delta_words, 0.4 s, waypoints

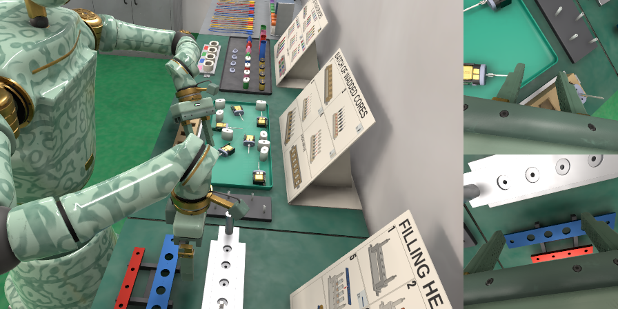R -44 578 464, 0 100 0, -6 0 -100, 110. L -48 596 825, 29 80 -53, -75 -15 -65, 46. Base. Camera 678, 3 60 80, 100 -5 0

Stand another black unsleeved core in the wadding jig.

R right 0 L right 31 near 1 tipaway 10 ccw 24 tipleft 10 B500500500
